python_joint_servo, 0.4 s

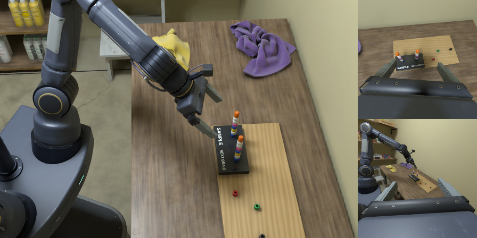R joints -75 -47 -60 88 11 78 100, 359 -315 394, 34 93 -14, 92 -29 27, 110. L joints 16 8 30 105 125 -44 50, 528 244 227, 63 13 -76, 19 -98 -1, 110. Torso joints 469. Base. Camera 691 -465 1176, -21 56 -80, 94 35 0
right.servo_j([-1.307, -0.819, -1.049, 1.542, 0.188, 1.366, 1.742])
right.gripper.move(0.110)
left.servo_j([0.277, 0.143, 0.523, 1.828, 2.175, -0.763, 0.864])
left.gripper.move(0.110)
torso.move(0.469)
base.move(0.000, 0.000, 0.000)

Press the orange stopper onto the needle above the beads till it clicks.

finish()
